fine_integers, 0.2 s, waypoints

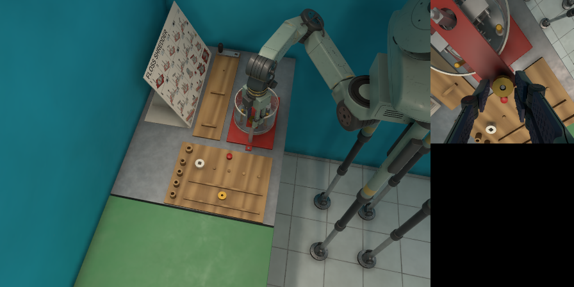R 569 48 961, 0 1 -100, -77 63 1, 36. Base. Camera 534 832 2009, 11 -52 -84, -98 -21 0
56868,4806,96132,-13476,28377,95,3574,0,0,0

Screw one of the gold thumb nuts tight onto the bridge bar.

56868,4880,96147,-13795,28224,75,3577,5,-6,0
